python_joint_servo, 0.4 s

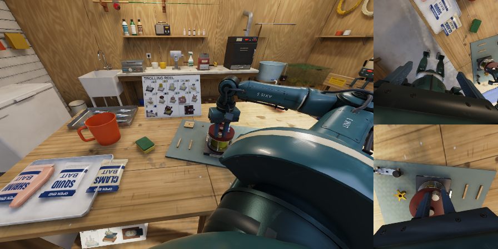R joints 78 108 -74 122 -84 92 -124, 269 -475 148, 0 1 -100, 67 74 0, 27. L joints 160 3 -121 63 -20 108 -130, 352 19 512, 0 0 -100, 0 -100 0, 110. Torso joints 447. Base. Head -47 35. Camera 89 -65 493, 55 -60 -57, -74 -68 0
right.servo_j([1.362, 1.891, -1.294, 2.123, -1.467, 1.605, -2.168])
right.gripper.move(0.027)
left.servo_j([2.786, 0.059, -2.118, 1.095, -0.350, 1.884, -2.265])
left.gripper.move(0.110)
torso.move(0.447)
base.move(0.000, 0.000, 0.000)
head.move(-0.828, 0.609)

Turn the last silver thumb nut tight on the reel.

right.servo_j([1.356, 1.891, -1.291, 2.121, -1.465, 1.605, -2.278])
right.gripper.move(0.000)
